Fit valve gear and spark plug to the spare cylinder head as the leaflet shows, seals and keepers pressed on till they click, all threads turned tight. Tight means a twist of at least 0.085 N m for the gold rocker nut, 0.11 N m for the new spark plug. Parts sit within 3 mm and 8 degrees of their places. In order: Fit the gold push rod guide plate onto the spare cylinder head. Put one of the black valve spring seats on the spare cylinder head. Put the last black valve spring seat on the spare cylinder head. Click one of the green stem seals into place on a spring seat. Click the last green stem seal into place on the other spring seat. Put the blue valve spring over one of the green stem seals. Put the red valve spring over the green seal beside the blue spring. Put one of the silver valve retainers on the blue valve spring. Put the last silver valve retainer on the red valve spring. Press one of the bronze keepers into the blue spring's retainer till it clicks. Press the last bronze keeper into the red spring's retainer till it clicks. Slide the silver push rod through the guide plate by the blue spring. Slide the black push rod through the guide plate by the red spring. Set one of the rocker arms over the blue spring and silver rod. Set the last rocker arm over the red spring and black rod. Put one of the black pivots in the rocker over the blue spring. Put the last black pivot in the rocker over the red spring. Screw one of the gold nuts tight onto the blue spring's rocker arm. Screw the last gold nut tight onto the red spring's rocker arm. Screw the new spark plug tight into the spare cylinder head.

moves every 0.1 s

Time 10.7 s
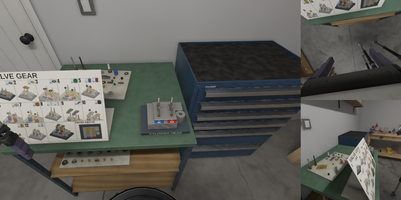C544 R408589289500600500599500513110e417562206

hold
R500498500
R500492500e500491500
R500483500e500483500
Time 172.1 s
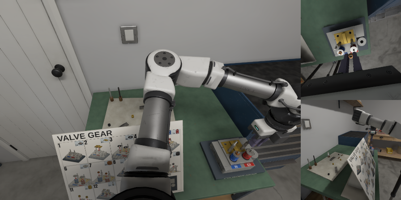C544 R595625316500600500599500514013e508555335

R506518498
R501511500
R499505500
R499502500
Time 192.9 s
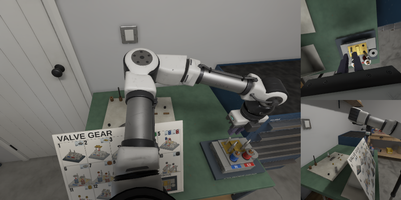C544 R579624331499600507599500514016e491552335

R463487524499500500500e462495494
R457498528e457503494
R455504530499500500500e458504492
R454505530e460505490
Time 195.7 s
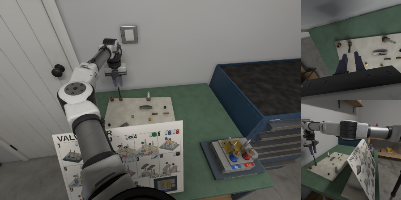C544 R452632415500600500599500514022e448572325

R497500503
hold
hold
hold
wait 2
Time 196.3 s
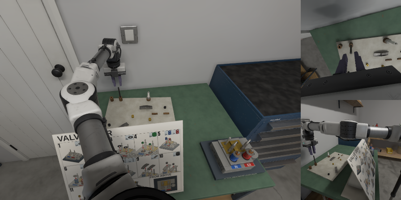C544 R452632415500600500599500514022e449572325

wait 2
R500505500500500500495
R500511499
R500516499e498503498
R501517500
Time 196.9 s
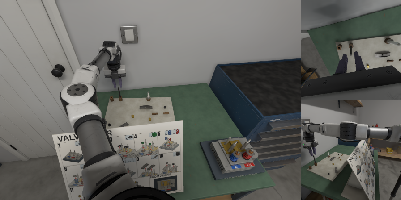C544 R452636415500600500599500514022e448574325

R501515500
R500512500
R500507500
hold
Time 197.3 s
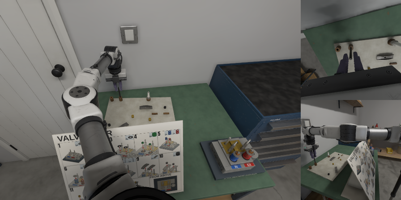C544 R452641415500600500599500514017e448576325

hold
R500500500500500500495
hold
hold
hold
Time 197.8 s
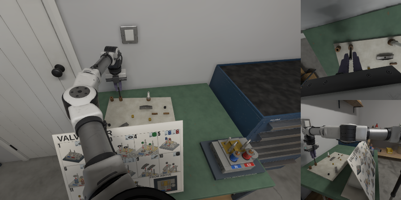C544 R452641415500600500599500514012e448576325

R500500500500500500497
hold
R500500500500500500497
hold
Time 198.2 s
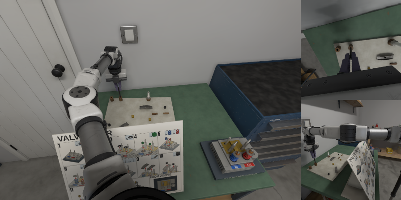C544 R452641415500600500599500514007e448576325

hold
hold
R500491500
R500480500
R500466500
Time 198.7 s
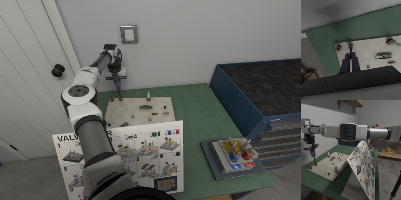C544 R452637415500600500599500514007e448574325

R503459498
R518467490e492479493
R534482480e483482485
R543492475e482488484
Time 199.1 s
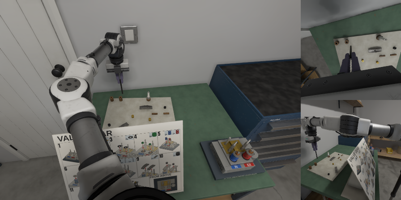C544 R459624411499600500599501514007e445566322

R546496473e486491487
R547499473e491493491
R547499473500500499500e495493495
R547498473e498493497
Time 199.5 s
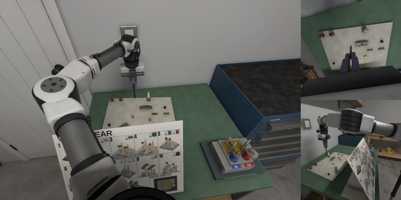C544 R479623399499600501599501514007e440562318

R548498473e501494499
R548498473e504495502
R548499473e507494504
R547498473e509493505
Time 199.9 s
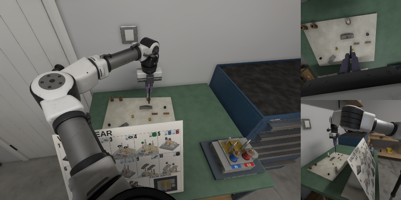C544 R499622387500600501599500514007e442559318

R547498472e512493507
R547498473
R547498473
R546498473
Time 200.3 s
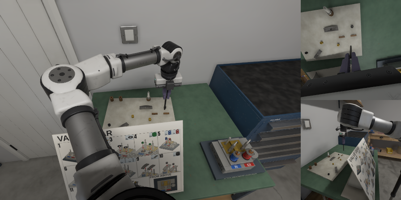C544 R520621375500600501599500514007e448557322

R546498473e521494511
R547498473e524494512
R547498473e527493512
R547498473
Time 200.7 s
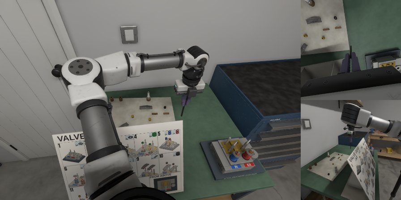C544 R540620363500600500599500514007e458554327

R547498473
R547498473
R547497473e535496510
R547497472e537494508
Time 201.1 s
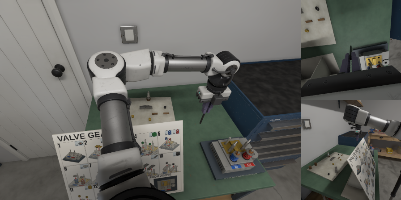C544 R558619353499600500599501514007e473553332

R546498472e539495507
R546498473e540498506
R546498474500500499500e541499504
R544498475e541500502
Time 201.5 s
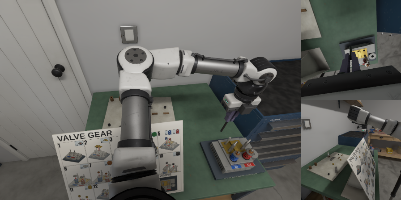C544 R580618340500600500599500514007e491552334

R540498476e538499500
R529498482
R518499490
R509500495
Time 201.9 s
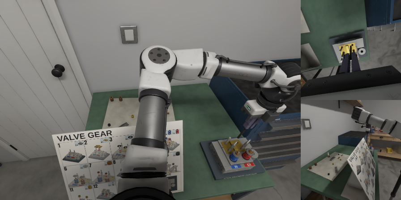C544 R593617332500600500599500514007e503552334

R505500497
hold
hold
hold
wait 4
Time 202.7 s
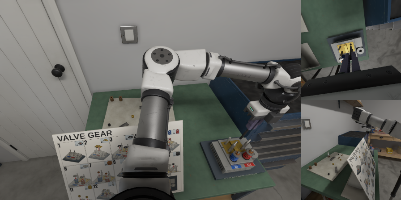C544 R594617331500600500599500514007e505552334

R500507500
R500515500
R500518500
R500516500
